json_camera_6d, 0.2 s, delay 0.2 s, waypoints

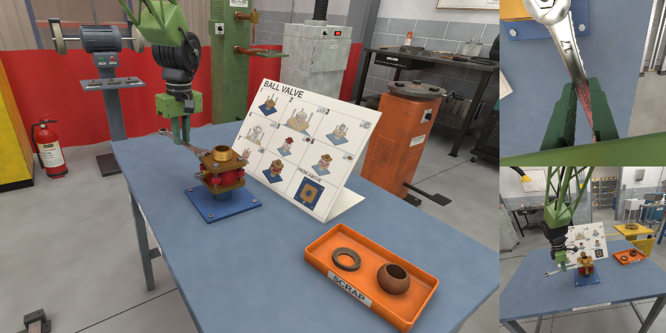R -188 -63 803, -6 89 46, -73 28 -63, 17. Base. Camera 466, 5 -88 -48
{"arm": {"position": [-0.188, -0.063, 0.803], "rotation": [0.682, 0.375, -0.628, -0.729, 0.276, -0.627], "gripper": 0.017}, "base": [0.000, 0.000, 0.000]}

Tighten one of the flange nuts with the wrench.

{"arm": {"position": [-0.160, -0.071, 0.822], "rotation": [0.414, 0.454, -0.789, -0.909, 0.163, -0.383], "gripper": 0.000}, "base": [0.000, 0.000, 0.000]}
